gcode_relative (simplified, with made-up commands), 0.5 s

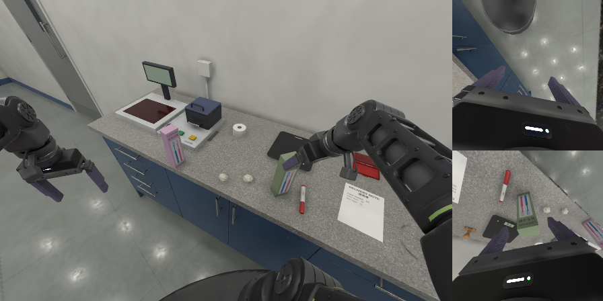R 361 -358 240, 44 2 -90, -4 100 0, 98. L 444 311 218, 0 0 -100, 0 100 0, 110. Camera 50 -21 669, 69 -19 -69, -26 -96 0

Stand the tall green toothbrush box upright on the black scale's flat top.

T1 G91 G1 X8.0 Y-3.0 Z4.5 A0.2 B-3.1 C0.2 S98.0
